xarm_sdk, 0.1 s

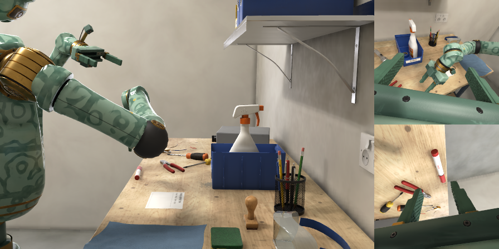R 481 -63 119, 36 43 -83, -75 66 3, 50. L 433 55 409, 24 -92 -32, -97 -23 -5, 110. Camera -305 -1157 392, 67 73 -14, 73 -68 0
right.set_servo_cartesian([481.2, -63.0, 119.2, 178.2, 33.9, -132.7])
right.set_gripper_position(386)
left.set_servo_cartesian([433.4, 54.7, 408.6, -171.6, -71.0, -84.5])
left.set_gripper_position(850)

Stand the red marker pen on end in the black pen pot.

right.set_servo_cartesian([485.0, -41.9, 100.5, 180.1, 35.4, -128.6])
left.set_servo_cartesian([433.3, 54.8, 408.6, -171.5, -71.1, -84.6])
